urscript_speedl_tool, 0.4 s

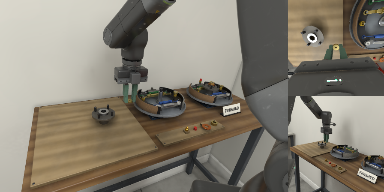R -29 286 561, 0 100 0, 89 1 45, 20. Base. Camera 386, 4 43 90, 100 -9 0

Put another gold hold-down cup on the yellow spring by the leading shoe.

speedl(in_tool([0.127, 0.192, 0.001, 0.00, 0.00, 0.00]), a=5)
rq_move(255)
set_base([0.000, 0.000, 0.000])
